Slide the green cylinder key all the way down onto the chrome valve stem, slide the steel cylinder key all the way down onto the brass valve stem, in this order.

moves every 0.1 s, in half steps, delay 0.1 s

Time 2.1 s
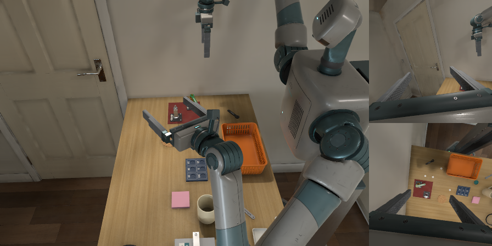C542 R520658546500600500503500400128e598571574 L481633413444507583583511555128e535696311

R502448499e494446500 L502448499e504450501
R504460499e492452502 L502460499e508460500
R504476499
L504488499
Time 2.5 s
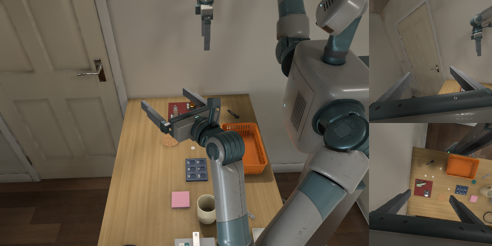C542 R520650546500600500503500400128e598564575 L481625413444507583583511555128e536689311

R501494498
hold
hold
hold
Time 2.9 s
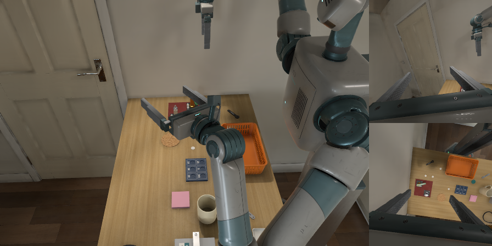C542 R519649546500600500503500400128e598563575 L481625413444507583583511555128e536688311

hold
B499501503
B493505513
B484512530
B474518547
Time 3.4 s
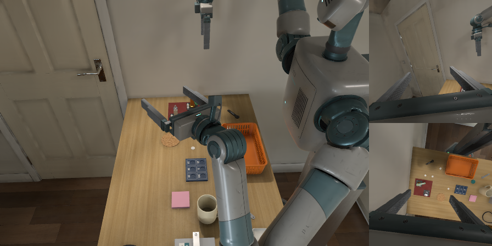C542 R518650543500600499505499400128e595563572 L483625410442508581581511557128e544688306

B466522560
B462525567
B461526569
B464524566
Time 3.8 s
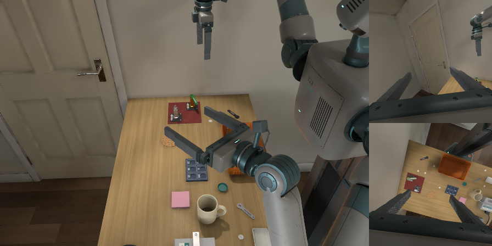C542 R516649514500600500522500402128e586563556 L505624376429507570570511570128e583688285

B469521557
B477516543
B486509525
hold
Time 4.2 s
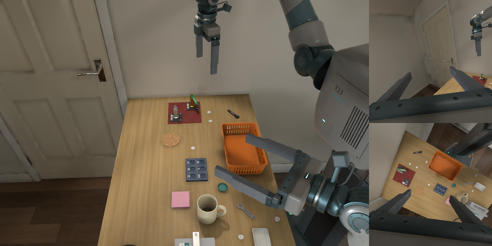C542 R518649490500600500536500407128e580563544 L527624353420507559559511580128e613688276

hold
hold
hold
hold
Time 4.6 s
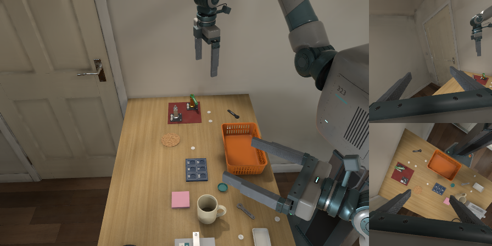C542 R516650491501600500537500407128e580563544 L526625353419507558559510580128e613688276

hold
hold
hold
hold
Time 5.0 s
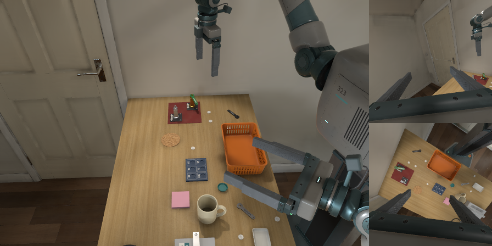C542 R517649490500600500537500407128e581563544 L527624353419507558559511580128e613688276

hold
hold
hold
R504502506502496502497
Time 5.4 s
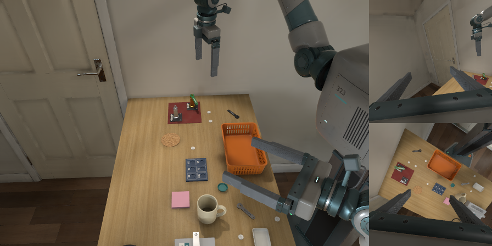C542 R517649490500600500537500407128e581563544 L527624353419507558559511580128e613688276

R499510514504490504490
R496524530505480508500
R493536548509472513488
R490554567513460515500
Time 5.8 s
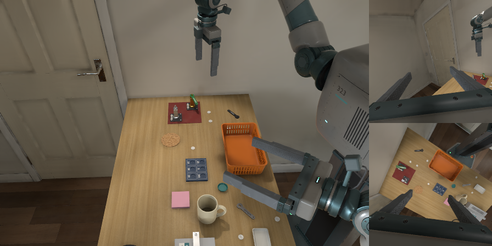C542 R516651493498600502542502409106e581566547 L527624353419507558559511580128e613688276

R486566585517452519487
R486580595521444519500
R485586599523440518488e527564550
R485592599525440514500
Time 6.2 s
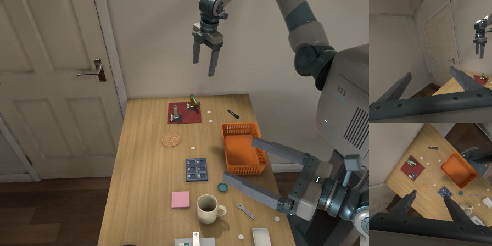C542 R514662506487599508563514424081e586577556 L527624353419507558559511580128e613688276

R485594599527442512488
R486596597528444508500
R488598597528446504489
R490600596526446500500
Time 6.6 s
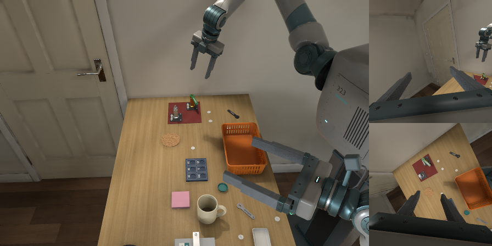C542 R511677521478596515582527450058e589583561 L527624353419507558559511580128e613688276

R492604596526448496489
R492606594525450492500
R494606594525452488493
R494608592523452483500
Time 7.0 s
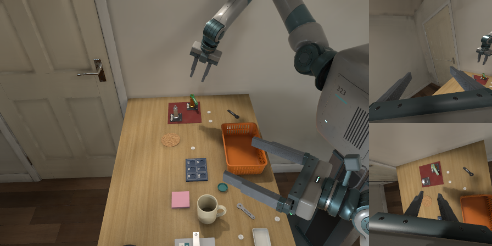C542 R509694536475595521593529478040e587588563 L527624353419507558559511580128e613688276

R496608590521454481496
R496610590519454479500
R498610588520456477500
R498610584518456475500
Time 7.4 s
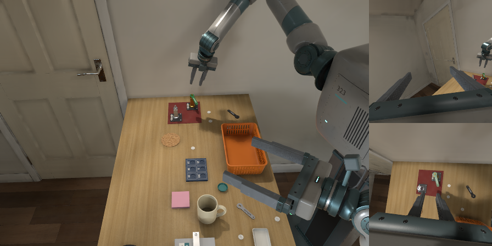C542 R507711550479594525598520505036e580595564 L527624353419507558559511580128e613688276

R499606578516458475500
R498594568513464479500
R500580556511470483500
R499558542507478486500
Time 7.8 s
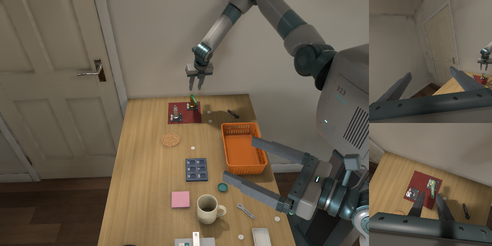C542 R507728562486595529596506528036e573605565 L527624353419507558559511580128e613688276

R502538528505486490500
R501518516
R504508506502496498500
hold
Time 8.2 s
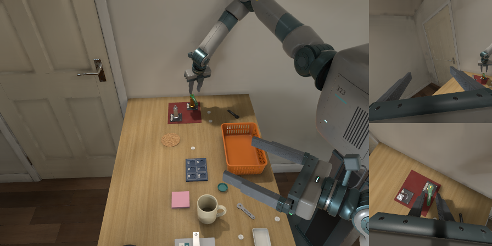C542 R506734567488595530594500535036e571610565 L527624353419507558559511580128e613688276

R502498500
hold
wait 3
R504494498
hold
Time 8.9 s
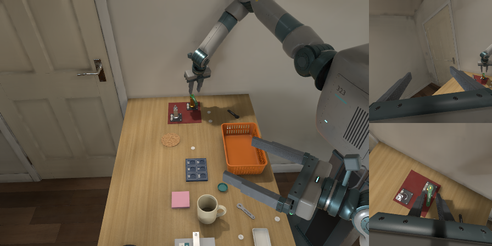C542 R506734567488595530593500536036e571610565 L527624353419507558559511580128e613688276

hold
hold
hold
R502504498
R502514498
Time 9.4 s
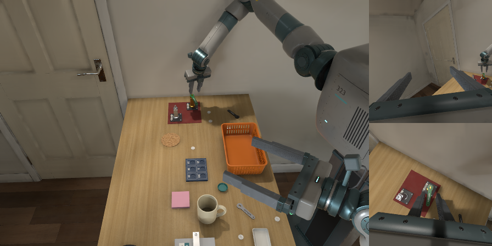C542 R506734567488595530593500536036e571609565 L527624353419507558559511580128e613688276

R500532498
R498548500500500500496
R498556500
R500558498500502500497
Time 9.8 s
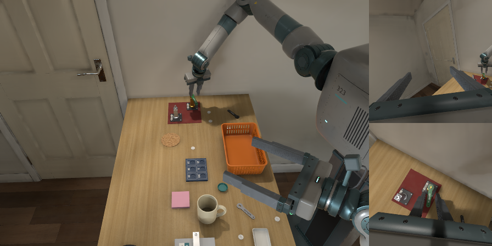C542 R506741567488595530593500536032e570615566 L527624353419507558559511580128e613688276

R502548498
R502536498
R502524498
R502514498
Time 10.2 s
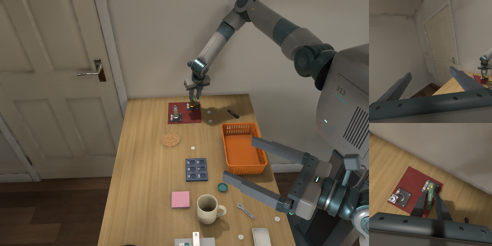C542 R506748567489595530594500535029e569622566 L527624353419507558559511580128e613688276

hold
hold
R502498500
R502496500500500500471
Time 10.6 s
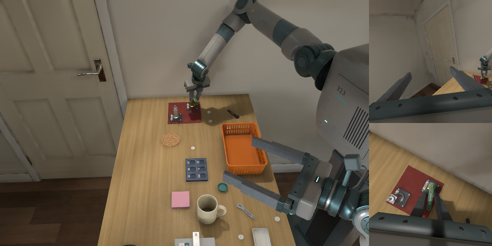C542 R506749566489595530594500535029e568623566 L527624353419507558559511580128e613688276

hold
hold
hold
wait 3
R502494498498500500500
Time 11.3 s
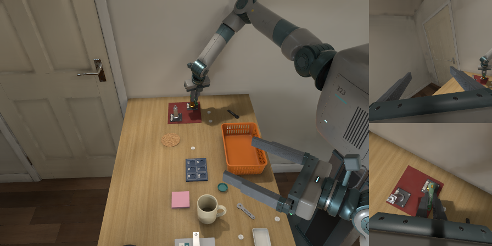C542 R506749566489595530594500535014e568623566 L527624353419507558559511580128e613688276

R502490498494500498500
R504484498490500497500
R504478498486500495500
R504472498486500495500
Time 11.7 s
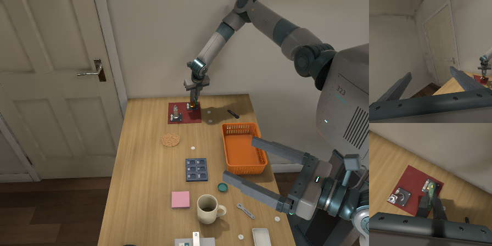C542 R506747566490596526594500535014e569620566 L527624353419507558559511580128e613688276

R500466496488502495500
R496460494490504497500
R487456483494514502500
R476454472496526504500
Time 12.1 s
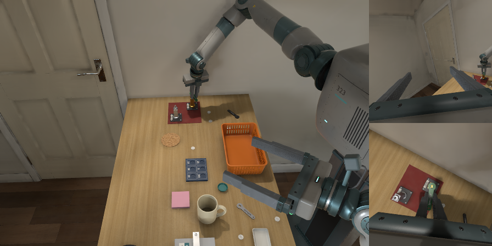C542 R505742566492598521594500533014e570616566 L527624353419507558559511580128e613688276

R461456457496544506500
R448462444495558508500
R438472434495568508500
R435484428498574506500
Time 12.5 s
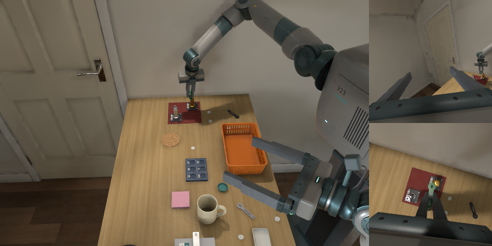C542 R498736558495598520600504507014e568622566 L527624353419507558559511580128e613688276

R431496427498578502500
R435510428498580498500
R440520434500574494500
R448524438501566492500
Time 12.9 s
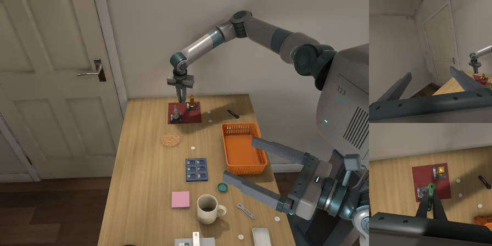C542 R487737547503598519594503465014e562646563 L527624353419507558559511580128e613688276

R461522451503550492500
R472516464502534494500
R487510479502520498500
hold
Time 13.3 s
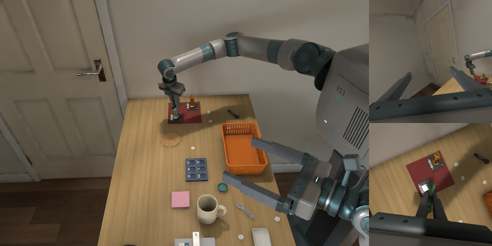C542 R481740541512598518583500445014e554661555 L527624353419507558559511580128e613688276

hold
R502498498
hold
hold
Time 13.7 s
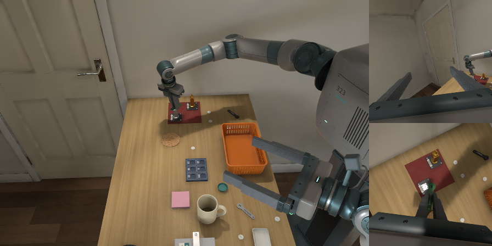C542 R481741540512598518582501443014e554661554 L527624353419507558559511580128e613688276

R498498500504500498500
R494500504508500495500
R485504509515498489500
R477508511521498485500
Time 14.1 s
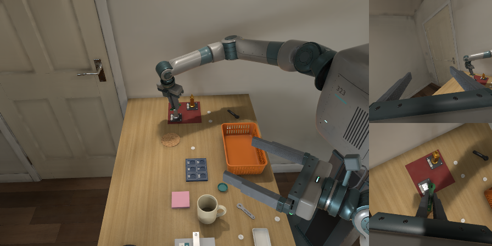C542 R480741541514597521582500443014e552664552 L527624353419507558559511580128e613688276

R473510510523498483500
R477510509521500485500
R484508505517500491500
R494506504510500495500
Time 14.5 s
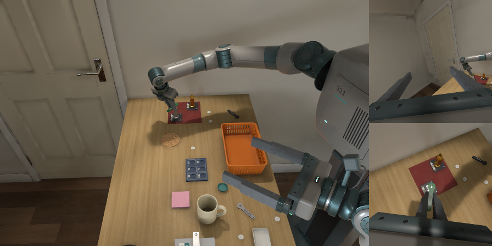C542 R476743543522593531583499444014e544669543 L526624353419507558559511580128e613688276

hold
hold
hold
hold
hold
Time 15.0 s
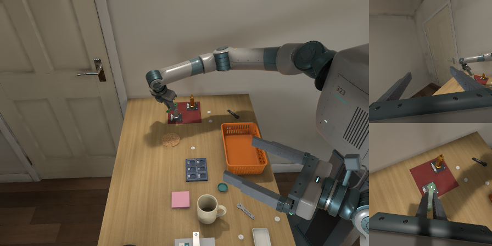C542 R476744543523592533583500444014e543670541 L527624353419507558559511580128e613688276

R502498498
R502500498500500502500
R502504498
R502506498
R502508498
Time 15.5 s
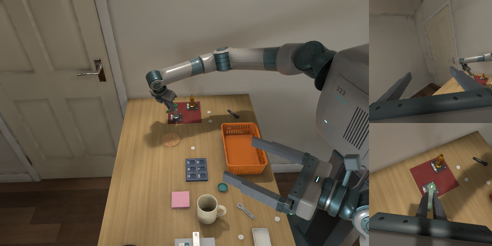C542 R476745543522592533583500444014e543670542 L527624353419507558559511580128e613688276

R502512498
R502516498
R502514498
R502512498
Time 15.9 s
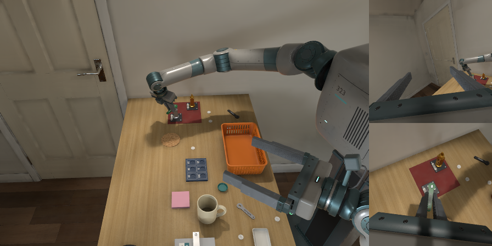C542 R476747543522592533583500444014e543672541 L527624353419507558559511580128e613688276

hold
hold
hold
hold
R502500498498500500522
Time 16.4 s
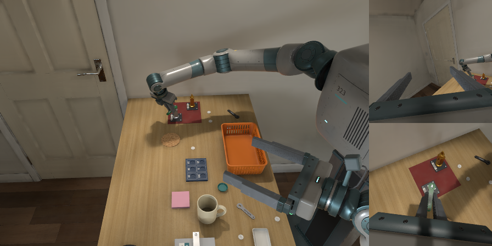C542 R476748543522592533583500444014e542672541 L527624353419507558559511580128e613688276

hold
hold
hold
hold
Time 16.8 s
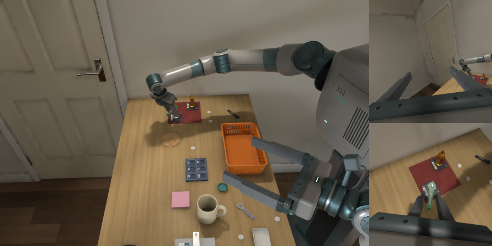C542 R475749543523592533583500444036e542672540 L527624353419507558559511580128e613688276

hold
R502498498
hold
hold
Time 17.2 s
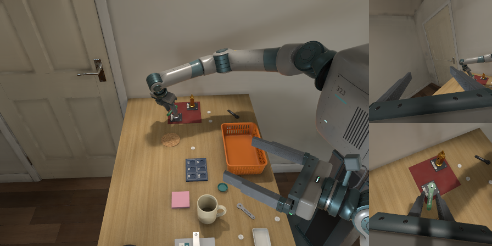C542 R476749543522592533583500444036e542672540 L527624353419507558559511580128e613688276

hold
R502490500
R502480498
R504458498500498502500
R507438492
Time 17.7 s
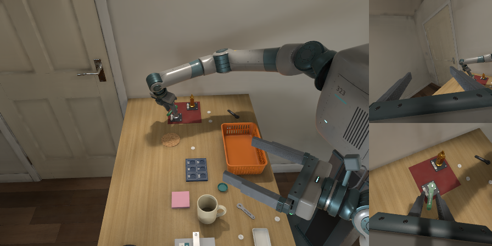C542 R475747543522592533583500444036e543671541 L527624353419507558559511580128e613688276

R511414485498496504500
R516398473496494504500
R525392456494490506500e516450535
R536396436494486506500e518448535
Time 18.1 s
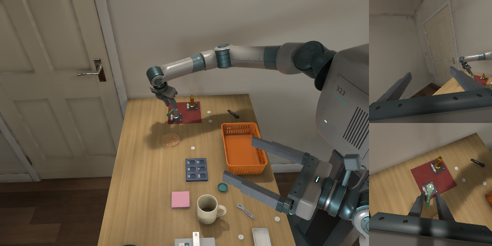C542 R477735540520593532584501446036e545665546 L527624353419507558559511580128e613688276

R548408415491484507500e518444535
R559424400492482505500e514454527
R568442386492482505500
R572458378492480503500e503480508
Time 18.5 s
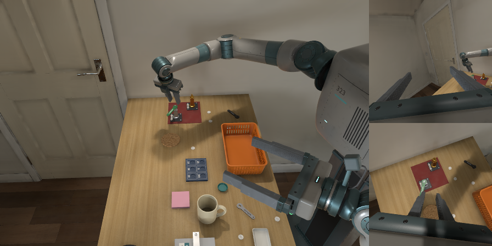C542 R483721528513594530589503454036e548657552 L527624353419507558559511580128e613688276

R575470373492480503500e492486497
R577478371494480502500e483492489
R577484367494480502500e473498480
R577488367494480502500e464498472
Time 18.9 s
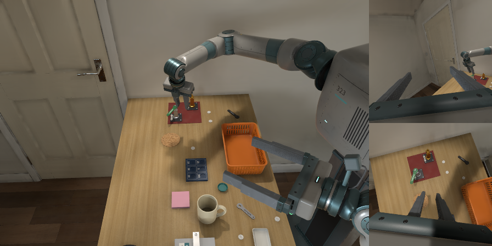C542 R494716509507596528593504463036e547655551 L527624353419507558559511580128e613688276

R577492365494480502500e454498463
R579494367496480502500e447500454
R579498365496480502500e436500440
R579502365496480500500e428496431
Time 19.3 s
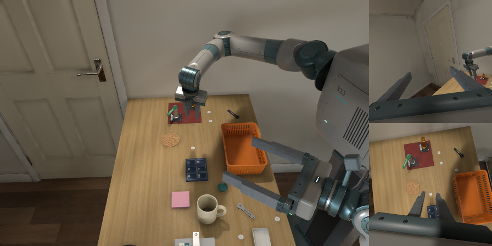C542 R506715488502596527596505474036e540654546 L527624353419507558559511580128e613688276

R579504365496478500500e421492419
R579506365498476500500e412484404
R579510365498476500500e407476388
R577512365498474500500e406474374
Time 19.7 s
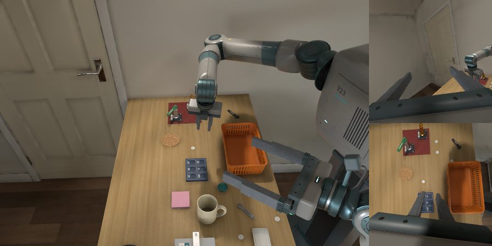C542 R517716468498597526599506486036e527653532 L527624353419507558559511580128e613688276

R577516367498474500500e407464360
R579518369498472500500e414474346
R579522371500470498500e421478332
R577526373500470498500e434488321
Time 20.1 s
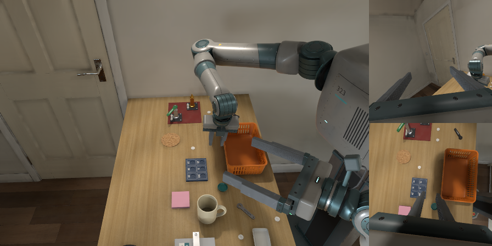C542 R529719447494597525600506500036e513649509 L527624353419507558559511580128e613688276

R575532373502466498500
R572538374502464498500e460508315
R570546378502460498500e476514314
R568554386504458498500e490522323
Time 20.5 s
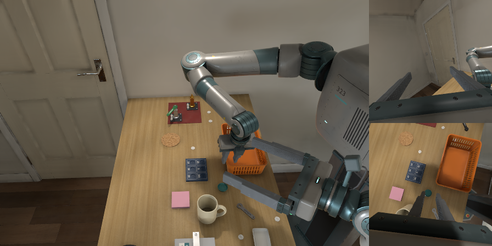C542 R540724427490596525598505518036e506649480 L527624353419507558559511580128e613688276

R561564398504454498500e504538342
R554574409504452498500e515550363
R543586427504452498500e521554389
R534596442506454498500
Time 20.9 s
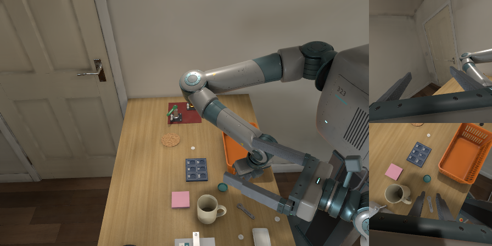C542 R549734411485596525591504541036e507656456 L527624352419507558559511580128e613688276

R525596460506458498500
R518588473504464498500
R511568483502472498500
R507550492502480500500
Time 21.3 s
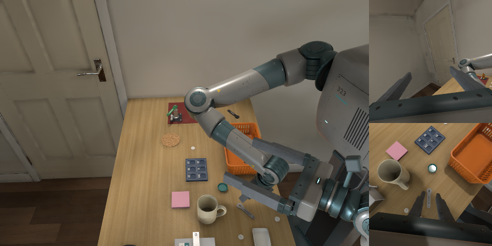C542 R553749404480595525580501561036e511664446 L527624352419507558559511580128e613688276

R504528496
R502514500500494500500
hold
hold
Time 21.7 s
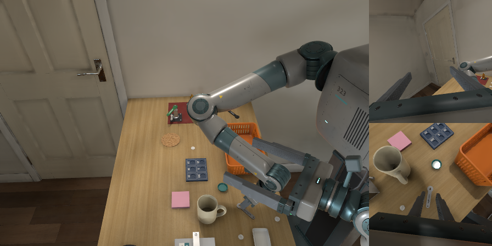C542 R554754403479595524575500566036e512666445 L527624352419507558559511580128e613688276

hold
R502498502
hold
hold
R502500504
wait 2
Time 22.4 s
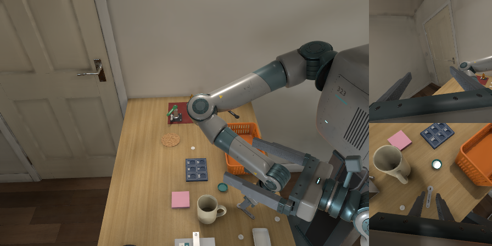C542 R554754403479595524575500566036e512666445 L527624352419507558559511580128e613688276

hold
hold
R500504502
R498512504
R496528506500502500500
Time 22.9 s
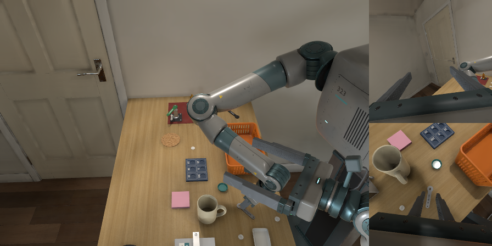C542 R553755403479595524575500566036e512666446 L527624352419507558559511580128e613688276

R494540506500502500495
R494548506
R496546504498500500495
R498540504498500500500
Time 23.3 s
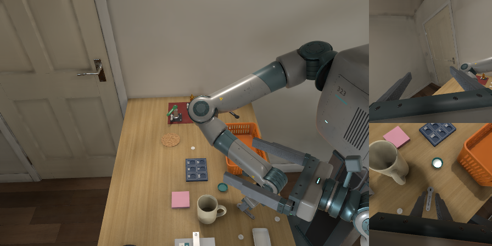C542 R552762404479595524576500565029e513670447 L527624352419507558559511580128e613688276

R500530502
R502522502
hold
R500506502
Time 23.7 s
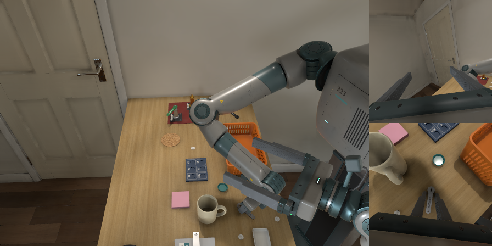C542 R552766404479595524576500565029e514673447 L527624352419507558559511580128e613688276

hold
hold
R500500502500500500471
hold
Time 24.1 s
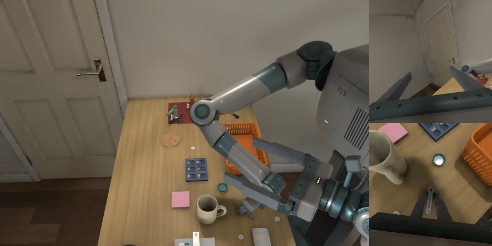C542 R552766404479595524576500565014e514673448 L527624352419507558559511580128e613688276

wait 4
R502494502
R502486502
R500466504
R498444506
